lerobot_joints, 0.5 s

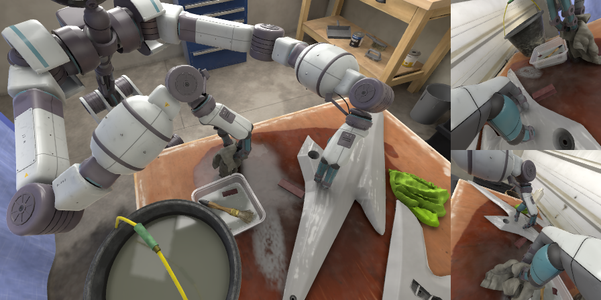R joints 106 29 -61 116 51 -94 53, 707 35 142, 0 0 -100, 94 34 0, 0, tips 21 43 153, 29 63 155, 6 63 154. L joints 115 33 -73 56 109 -75 -61, 936 196 59, 1 -1 -100, -18 98 -2, 44, tips 21 -26 154, 30 -90 154, 6 -90 154. Torso joints 303. Camera 992 -276 668, -46 43 -78, 73 68 -6
{"right_j1.pos": 106.0, "right_j2.pos": 29.3, "right_j3.pos": -60.9, "right_j4.pos": 116.4, "right_j5.pos": 50.9, "right_j6.pos": -93.6, "right_j7.pos": 53.2, "right_grip.pos": 0, "right_thumb_x.pos": 21.3, "right_thumb_y.pos": 42.9, "right_thumb_z.pos": 153.5, "right_index_x.pos": 28.9, "right_index_y.pos": 63.4, "right_index_z.pos": 155.0, "right_middle_x.pos": 5.8, "right_middle_y.pos": 63.1, "right_middle_z.pos": 154.4, "left_j1.pos": 115.2, "left_j2.pos": 32.8, "left_j3.pos": -72.6, "left_j4.pos": 55.6, "left_j5.pos": 109.0, "left_j6.pos": -75.4, "left_j7.pos": -61.5, "left_grip.pos": 37, "left_thumb_x.pos": 21.3, "left_thumb_y.pos": -25.9, "left_thumb_z.pos": 153.7, "left_index_x.pos": 29.6, "left_index_y.pos": -89.6, "left_index_z.pos": 154.4, "left_middle_x.pos": 6.1, "left_middle_y.pos": -90.3, "left_middle_z.pos": 154.5, "t1.pos": 303.1}

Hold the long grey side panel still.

{"right_j1.pos": 106.1, "right_j2.pos": 29.2, "right_j3.pos": -61.0, "right_j4.pos": 116.1, "right_j5.pos": 50.9, "right_j6.pos": -93.7, "right_j7.pos": 53.1, "right_grip.pos": 0, "right_thumb_x.pos": 25.2, "right_thumb_y.pos": 74.1, "right_thumb_z.pos": 140.9, "right_index_x.pos": 28.6, "right_index_y.pos": 41.7, "right_index_z.pos": 145.2, "right_middle_x.pos": 6.8, "right_middle_y.pos": 53.6, "right_middle_z.pos": 149.1, "left_j1.pos": 114.7, "left_j2.pos": 32.8, "left_j3.pos": -72.4, "left_j4.pos": 55.4, "left_j5.pos": 109.2, "left_j6.pos": -75.1, "left_j7.pos": -61.9, "left_grip.pos": 38, "left_thumb_x.pos": 22.5, "left_thumb_y.pos": -24.3, "left_thumb_z.pos": 154.1, "left_index_x.pos": 29.6, "left_index_y.pos": -89.6, "left_index_z.pos": 154.4, "left_middle_x.pos": 6.1, "left_middle_y.pos": -90.3, "left_middle_z.pos": 154.4, "t1.pos": 302.9}
